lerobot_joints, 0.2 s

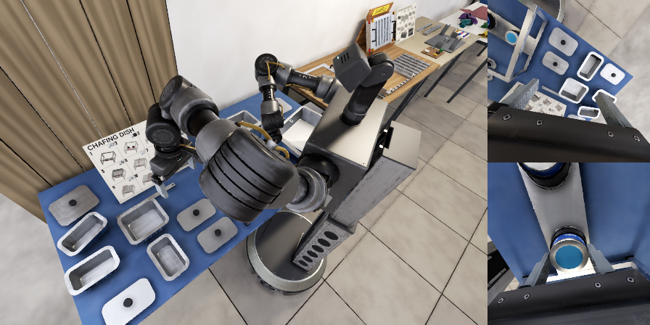R joints 96 -6 -117 129 -64 -12 -30, 303 -42 86, 1 0 -100, 94 -33 1, 66. L joints -11 140 23 115 -69 45 139, 401 422 432, 0 0 -100, 0 100 0, 110. Torso joints 745. Base. Camera 82 664 987, 27 -56 -78, -85 -51 7
{"right_j1.pos": 96.1, "right_j2.pos": -5.7, "right_j3.pos": -117.3, "right_j4.pos": 129.3, "right_j5.pos": -64.4, "right_j6.pos": -12.5, "right_j7.pos": -30.1, "right_grip.pos": 60, "left_j1.pos": -11.5, "left_j2.pos": 139.5, "left_j3.pos": 22.5, "left_j4.pos": 114.9, "left_j5.pos": -68.6, "left_j6.pos": 44.5, "left_j7.pos": 139.3, "left_grip.pos": 100, "t1.pos": 744.7, "forward.pos": 0.0, "left.pos": 0.0, "turn_left.pos": 0.0}

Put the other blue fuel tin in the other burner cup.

{"right_j1.pos": 94.4, "right_j2.pos": -6.0, "right_j3.pos": -118.5, "right_j4.pos": 128.1, "right_j5.pos": -64.3, "right_j6.pos": -14.0, "right_j7.pos": -31.1, "right_grip.pos": 48, "left_j1.pos": -11.4, "left_j2.pos": 139.5, "left_j3.pos": 22.5, "left_j4.pos": 115.0, "left_j5.pos": -68.6, "left_j6.pos": 44.5, "left_j7.pos": 139.3, "left_grip.pos": 100, "t1.pos": 744.8, "forward.pos": 0.0, "left.pos": 0.0, "turn_left.pos": 0.0}
